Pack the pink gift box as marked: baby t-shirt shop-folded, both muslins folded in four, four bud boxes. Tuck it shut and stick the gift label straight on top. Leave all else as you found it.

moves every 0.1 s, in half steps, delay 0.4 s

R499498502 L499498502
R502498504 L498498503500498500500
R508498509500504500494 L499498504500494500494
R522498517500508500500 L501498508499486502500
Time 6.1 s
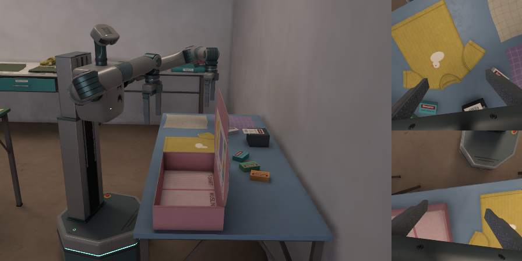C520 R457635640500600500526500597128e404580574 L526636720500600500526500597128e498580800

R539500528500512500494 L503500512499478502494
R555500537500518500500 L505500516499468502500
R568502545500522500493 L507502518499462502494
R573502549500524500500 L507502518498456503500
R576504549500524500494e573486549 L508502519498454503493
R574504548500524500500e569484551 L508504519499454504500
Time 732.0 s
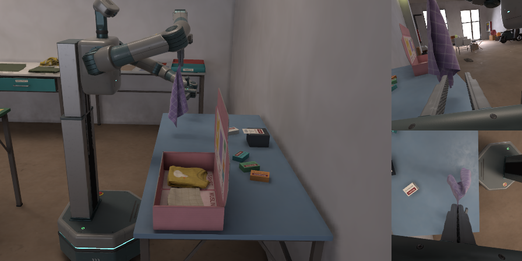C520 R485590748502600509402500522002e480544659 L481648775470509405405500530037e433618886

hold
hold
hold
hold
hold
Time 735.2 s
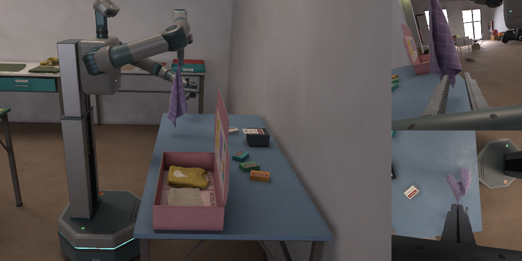C520 R485590747503600509404500529002e480543659 L482648774472509404404500528034e433619886

R497498498500534500500 L511498493500492500500
R497498498500534500500e494484501 L509498492500492500500
R497498498500532500500 L509498492500492500497
R497498498500532500500 L510498490500492500497
R497498498500534500500 L512498491501492498500
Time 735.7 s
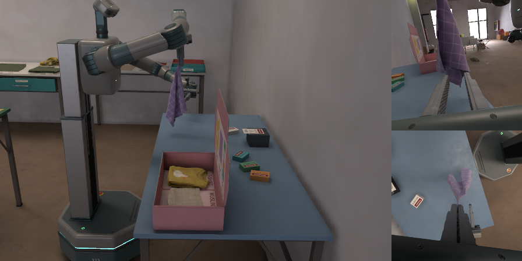C520 R485590747505599509413500550002e479541659 L484648773477509403403500523034e432619886

R497498498500534500500 L512498491501492498500
R497498498501534498500 L511498493500492500500
R497498498501532498500 L509498492500492500500
R498498496500534500500 L509498492500492500500
R498498496500534500500 L509498492500492500500
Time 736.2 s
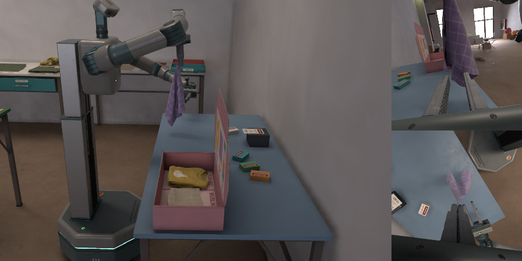C520 R485590747507600507428500569002e478538659 L487648772483509402401500517031e432619886

R498498496500534500500 L511498493500492500500
R497498498500530500500e493484502 L511498493500492500500
R497498498500526500500 L508498493
R497498498500520500500 L505498494500494500500
R497498498501514498500 L504498495
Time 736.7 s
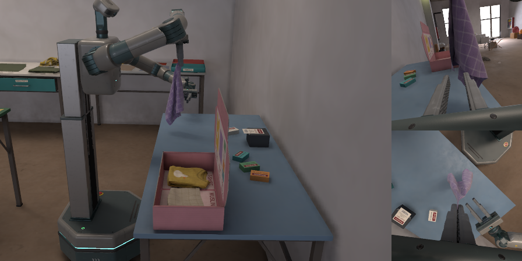C520 R485590747508600505446500584002e477535660 L489648770488509401401500512031e431620887

hold
hold
R497498498502502501500
hold
hold
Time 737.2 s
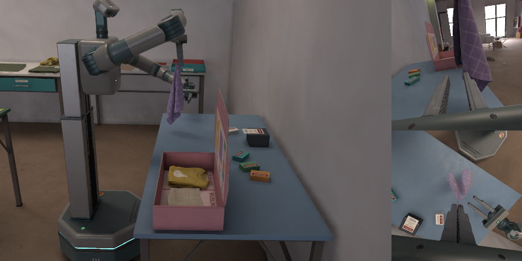C520 R485590747509599504460500592002e476532660 L491648770492508401400500508031e431620887

hold
hold
hold
hold
hold
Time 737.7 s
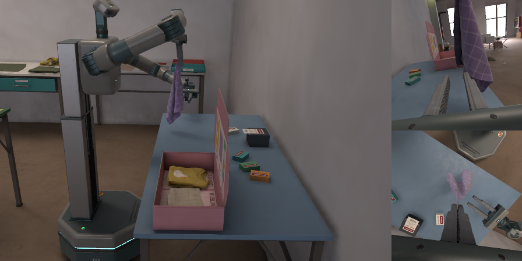C520 R485590747509600504462499592002e476532660 L491648770493508401400500507031e431621887

hold
hold
hold
hold
hold
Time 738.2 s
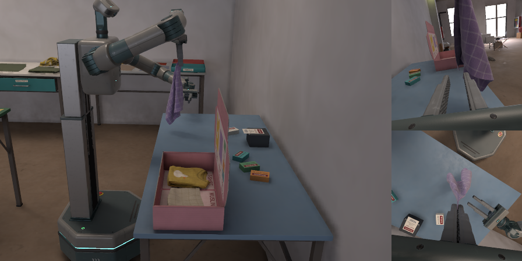C520 R485590747509600504462499592002e476532660 L491648770493508401400500507031e431621887

hold
L498498493501500498497
L495498486
L495500474500502500500e517504488
L494500462497504500500e523510480
L494500449
L493502444497504500496
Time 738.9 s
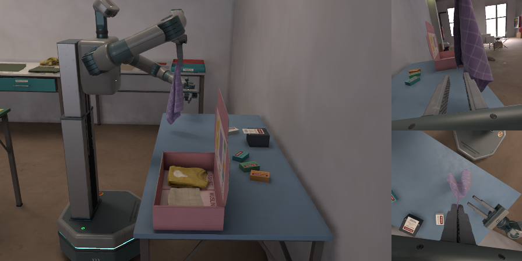C520 R485590747509600504462499592002e476532660 L491648770493509401400500507028e431620887

L492502438497504500500
L492502438497504500500
L493500441497504500500
L492500448
L493500459498502499500
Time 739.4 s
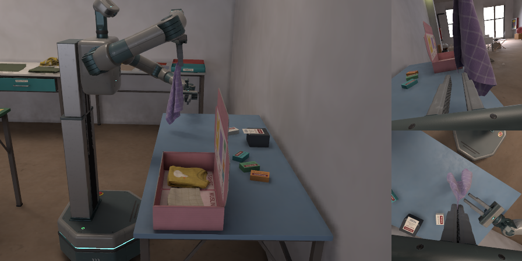C520 R485590747509600504462499592002e476532660 L490648762491507401400500509024e434622883

L494500472
L495500484500502500500
hold
L498498496
hold
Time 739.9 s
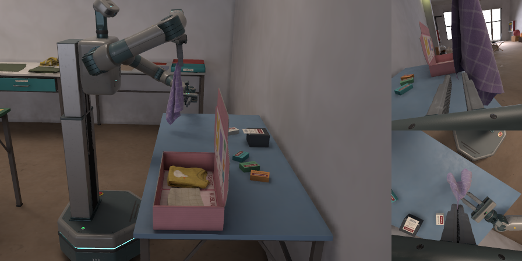C520 R485590747509600504462499592002e476532660 L489649751488505401401500512024e439627877

hold
L498498496
L497498490
L497498485
L497498478
L496498472
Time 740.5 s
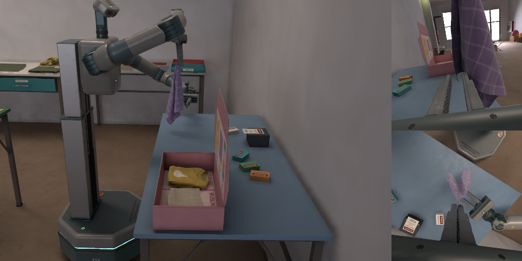C520 R485590747509600504462499592002e476532660 L489649749487505401401500513024e440627876

L496498466
L496500466e518504481
L496500469e516504482
L497498478e514502485
L498498483e510502490
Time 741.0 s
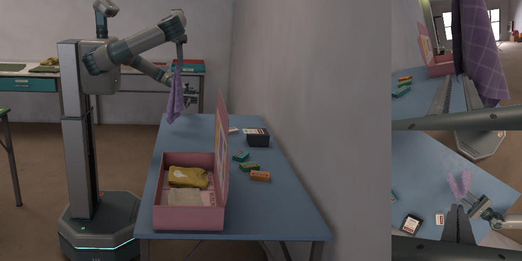C520 R485590747509600504462499592002e476532660 L489649746487505401401500513024e441628874

hold
hold
hold
hold
L498498499500500500476
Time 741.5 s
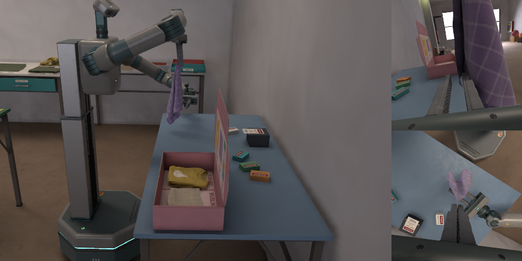C520 R485590747509600504462499592002e476532660 L489649741487505401401500513024e444629872

hold
hold
hold
hold
hold
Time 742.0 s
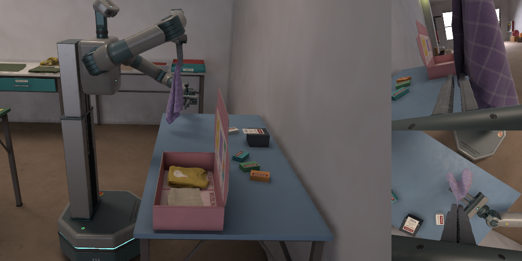C520 R485590747509600504462499592002e476532660 L489649740487505401401500513002e444629871

hold
hold
hold
hold
hold
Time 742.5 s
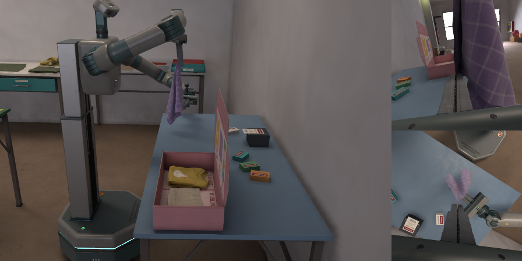C520 R485590747509600504462499592002e476532660 L489649741487505401401500513002e444629871

hold
L496498505504500498500
R498498499503500500500 L496496512507500498500
R502496501507498501500 L495494529515502497500
R503494502513498500500 L496492545521502496500
R506494505517498501500 L499488560528504496500
R508494506519498502500 L500488571534504496500
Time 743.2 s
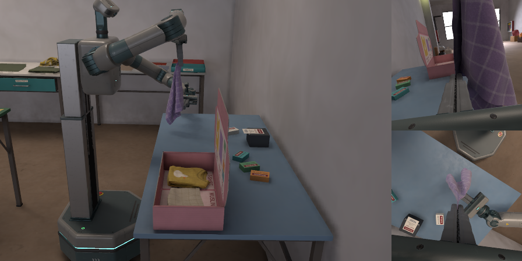C520 R485590747509600504462499592002e476532660 L489649741487506401401500513002e444629872

R508494509520496503500 L506484578538504494500
R510494510523496503500 L508480582538504494500
R510496513524496501500 L512478583538504494500e501402534
R513496513526496500500 L513476584538506494500e501406528
R515496517529496495500 L519472586538506494500
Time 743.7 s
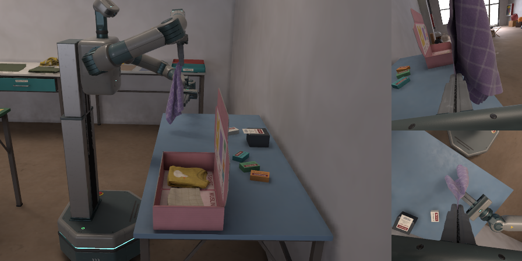C520 R486589749508599514460490591002e476535656 L489648752486523404401500514002e444616879

R517496518532496492500 L527468589538506494500
R520496520534494489500 L535464588538506494500
R521496522537494488500 L539462586538506494500
R523496523537494488500 L542462586539506492500
R523496523535494487500 L545462586537504491500e515432494
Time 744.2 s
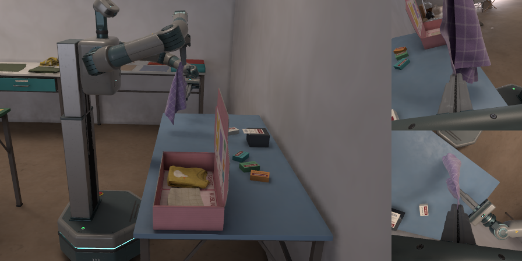C520 R489588752508595532457474587002e477542649 L492643770485548414402500517002e443597887

R523498526534494486500 L546460584537506491500e517436491
R525502527532494482500 L548462582535506491500
R526506528532492479500 L549462581535506491500
R526510528531492476500e496562472 L551462578535506491500
R528514529531492476500 L551464575535506491500
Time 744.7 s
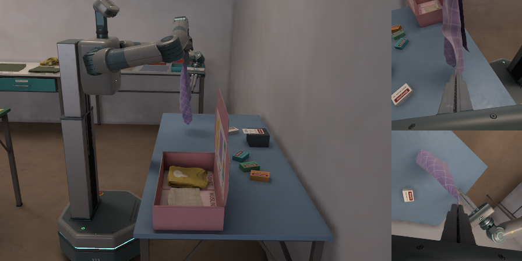C520 R494588757513583554451458576002e476553640 L501636788485570430402500521002e444583888

R528516529531492476500 L550464572535506491500
R528518529528492476500 L547468570535506491500
R527520531527490475500 L545470566533506490500
R528522529525490471500 L545474563532504492500
R526526528523492470500 L542476560530504490500
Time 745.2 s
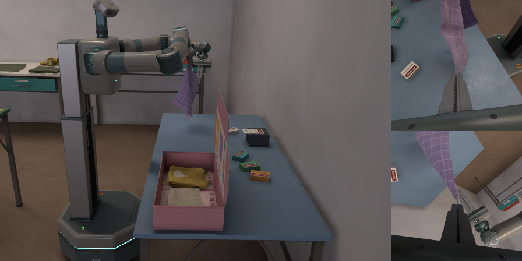C520 R500590763521566572440451563002e476565634 L511629805487585449403500525002e448572886

R526528528523492470500 L540478556530502490500
R526532528523492470500 L538478555530502490500e521466473
R526534528523492470500 L538480552530502490500e523466470
R526538528522492469500 L538480552529502492500
R526540528520492468500 L538482549529502489500
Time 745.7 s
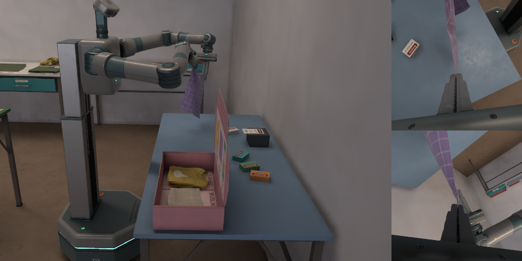C520 R507595770527548584427453550002e475581632 L521623819491595470404500529002e452564881

R527540531520492468500 L538484549529502489500
R528544532519494466500 L536486548529502489500
R528546532519494466500 L536488545530500490500
R526546528516496469500 L533490543529500492500
R523542526514496473500 L527490536525500491500
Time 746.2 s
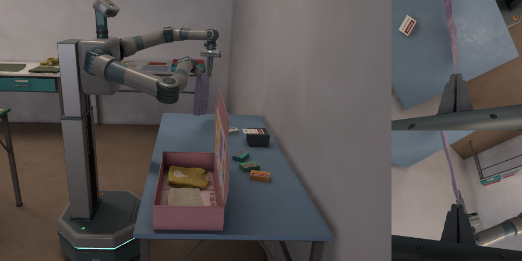C520 R513603776530528591415463539002e474598633 L530620830497599490405500530002e455558876

R517532518510496477500 L520492526518500493500
R510522513507498485500 L512494517514500495500
L505496509
R500504503
hold
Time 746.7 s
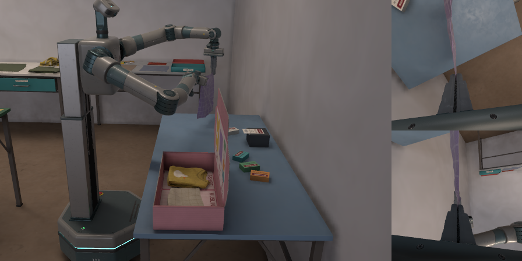C520 R519612782530511595408478532002e472613638 L537618839503600509405500530002e458554872

hold
hold
hold
hold
R496498499
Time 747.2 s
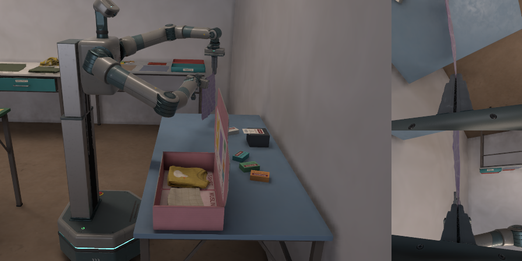C520 R520615784530507595407482531002e472616639 L538618841504599513405500530002e459553871

R497498500
hold
hold
hold
hold
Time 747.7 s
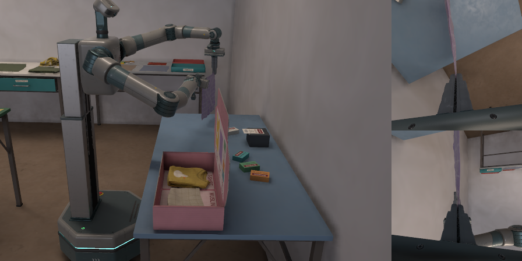C520 R520615784530507595407482531002e472616639 L538618841504599513405500530002e459553871

hold
hold
hold
hold
hold
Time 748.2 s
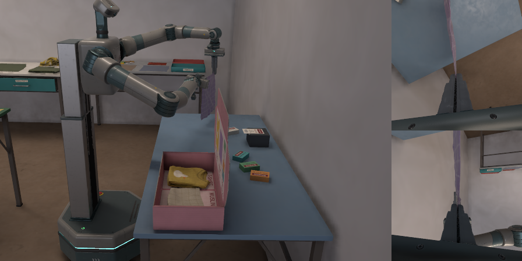C520 R520615784530507595407482531002e472616640 L538618841504599513405500530002e459553871

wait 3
B498502496
B496505488
B493510479
R493496499500500497500 B490514471
B487518463
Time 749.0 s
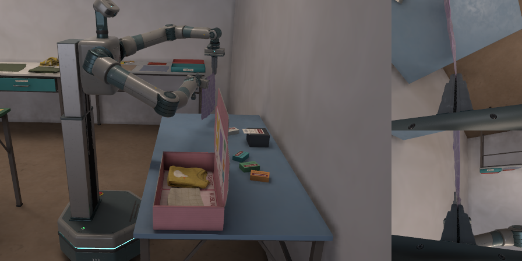C520 R520615784530507595407482531002e472616640 L538618841504599513405500530002e459553871

B484521456
B482525449
R497498500 B480528442
B478531436
B477534430
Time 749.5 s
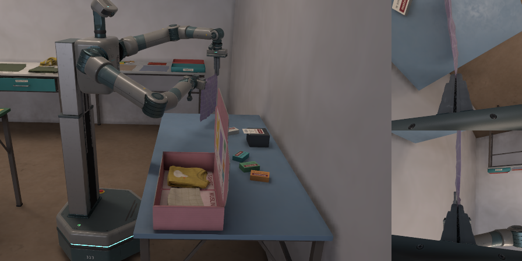C520 R519615774540507592410483540002e458616636 L542618829505599513408500540002e466553868

B476536426
B474538422
B473539420
B473540418
B473540417
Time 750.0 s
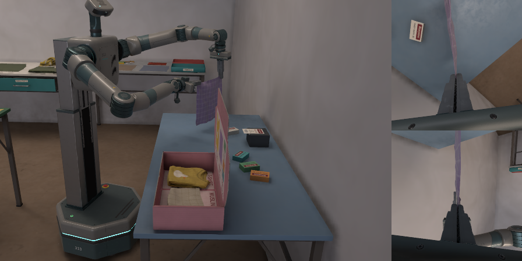C520 R511615754560507580422483560002e422616634 L547618802508599511420500560002e481553858

B472541416
B473541417
B473540419
B474538421
B475536424
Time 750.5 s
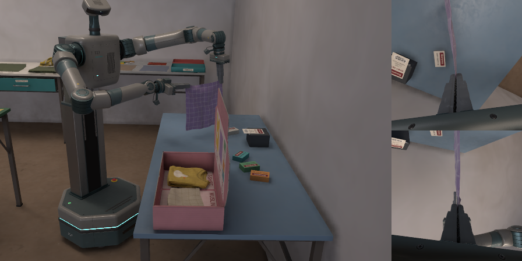C520 R495615731581507558444483581002e374616643 L543618766511599508442500581002e497553839

B477534429
B478532434
B479529440
B481526446
B484522453
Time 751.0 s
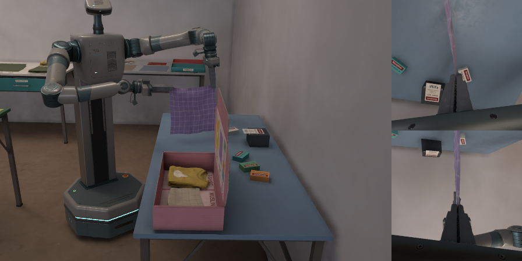C520 R473615715595507532470483594002e332616666 L530618734513599505468500595002e507553817

B487519460
B489515468
B492511477
B495507485
L496496502
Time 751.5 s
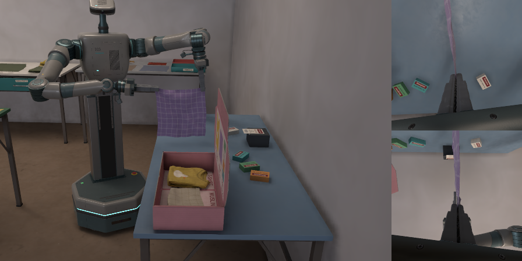C520 R456614708599507512490483598002e306616690 L515618714514599502488500599002e510553800

hold
hold
hold
hold
hold
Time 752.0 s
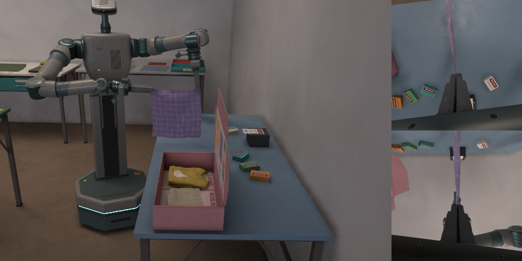C520 R451615706600507506496483598002e298616700 L510618709514599501495500600002e510553793

hold
hold
hold
hold
hold
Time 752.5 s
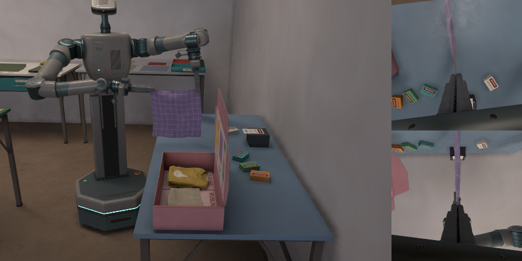C520 R451615706600507506496483598002e298616700 L510618709514599501495500600002e510553793

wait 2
R494502501 L496502499
R492508501500502500500 L494506495499502502500
R486518502503504500500 L489518491500504503500
R482528504506504499500 L483528492499504504500
R480536512506506499500 L482536501499506504500
R481540521506504499500 L482538517
R486538537503504500500 L487538533498504503500
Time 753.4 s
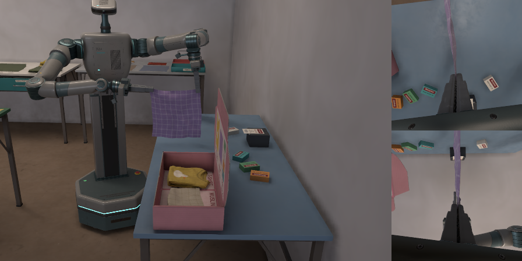C520 R450615706600507505496483598002e298616700 L510618708514599501495500600002e510554793

R492534547 L492532547
R496530555498502499500 L496530555496500502500
R497530556496500499500 L497528556
R496530555 L496530555496500502500
R497530553496500499500 L497530553497500500500
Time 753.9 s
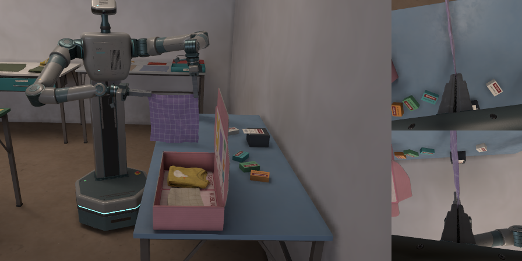C520 R447623708600507503499480598002e295627705 L507626709511599500498500600002e512557794

R497532553496500499500 L497532553497500500500
R497534553 L497534553497500500500
R496536550497500500500 L495536552
R496536550 L496536550497500500500
R498538549 L496538548e514514541
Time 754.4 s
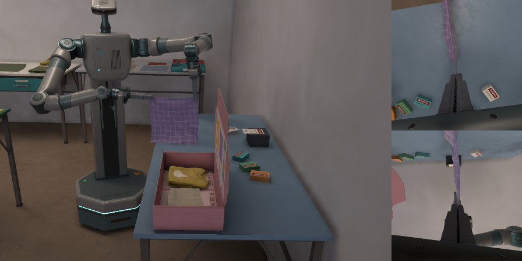C520 R447629719600507502499482598002e296640714 L507632720510599497498503600002e517561806

R496538550498500499500 L496538548
R496538548497500500500 L498538549
R496540548 L496538550
R496540548497500500500 L495538549498500499500
R498540549 L496538548
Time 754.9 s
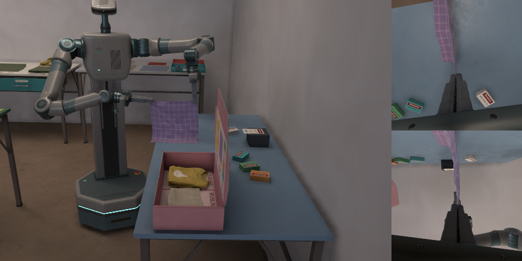C520 R447637729600507502499483599002e296651722 L506640730510599495498505600002e521565816

R498540549 L496540548497500500500
R496540548498500499500 L498540549
R496540548 L496540548
R497542546 L497540546
R496544545 L496542545
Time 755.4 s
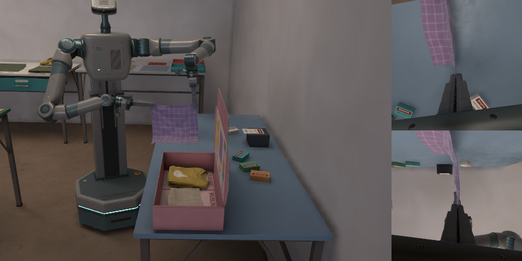C520 R446646739600507502499485599002e296659732 L506649740511599494498506600002e524569825

R497544543 L497542543
R496538548 L496538548
R496530550 L496532550498500499500
R497520553 L496520550
R496510550 L496510550
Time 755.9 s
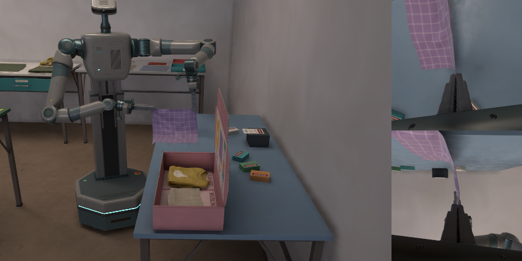C520 R446655749600507502499486599002e296667742 L506658750510599494498507600002e525573833

R498502539 L497502540
R498500526 L496500528
R496500515 L498498516
L498498506
R498498503
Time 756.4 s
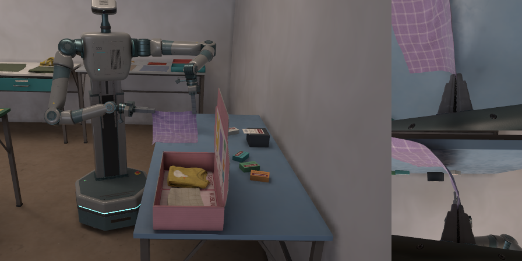C520 R446661759600507502499486599002e295673753 L506664760511599493498507600002e526576842

hold
hold
hold
hold
L497496500
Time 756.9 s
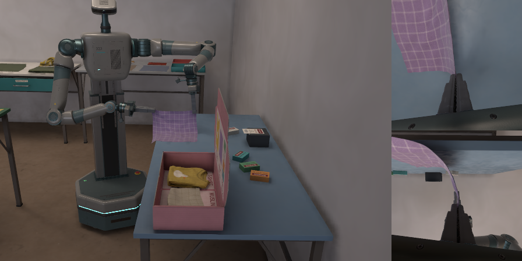C520 R446661762600507502499486599002e295675757 L506664763511599493498507600002e526577846

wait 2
R498500496 L498498496503500500500
R497500490506500499500 L497500490506500499500
R499504479511502499500 L499502479513500500500e499490446
R499506466517502498500 L499504469517500501500e496490421
R499510456522502497500 L499508459523500500500e491486397
R499510449526502495500 L500510452526502500500e485492382
R498512443531502496500 L500510447528502499500
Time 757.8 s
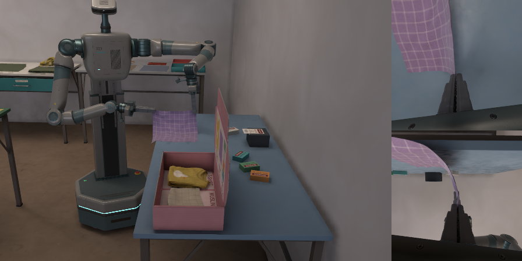C520 R446661761600507502499485599002e295675756 L506664762511599494498506600002e526577844

R498512443531500496500 L499510446526500500500
R500512442531500499500 L499512446524500498500
R498514443530500500500 L497514445523500500500
R498516443530500500500 L499516446521500499500
R497518445530500500500 L498516448521500499500
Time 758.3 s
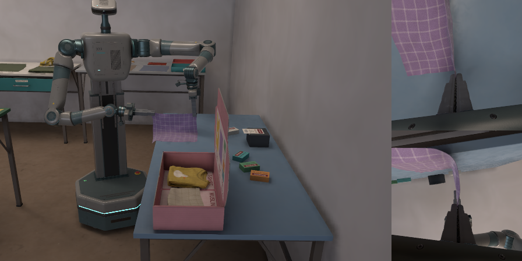C520 R446664753600504502499469595002e295673752 L506667754510599510498490599002e524574824

R498520448530502500500 L496518449518500499500
R498522453532502502500 L497520455518502499500
R499524456532502502500 L497522458516502499500
R497526458532500502500 L498526460516500499500
R499530459530500500500 L498528460516500499500
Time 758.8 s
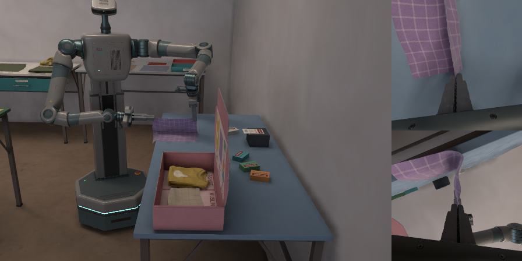C520 R447667741600503503499449586002e294667741 L507670742510596527498473596002e518576802

R498530460530500500500 L498530463514500498500
R498532463532500502500 L497532465513500500500
R498534463532502502500e519450449 L499532466510500500500
R499536466530502503500e524452453 L497534468507500501500
R499536466529502502500e526456457 L499534469506502499500
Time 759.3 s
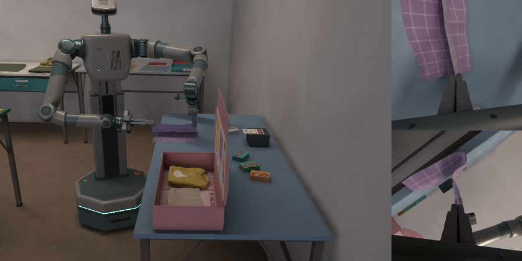C520 R447673731600503503500431573002e295660732 L507675733510592539498461592002e509581786

R498536470529500502500e527462462 L499536472
R498532473524500501500e526470470 L500532474
R498524480519500502500e523476477 L498524480
R498516486514500501500e518484483 L497516488
Re512490491
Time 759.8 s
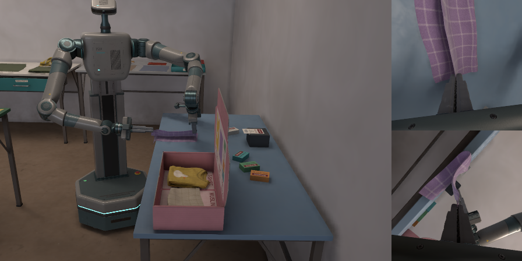C520 R447680723600504503501417556002e298652723 L507683726509588546498454589002e499589773

R498502499
hold
hold
hold
hold
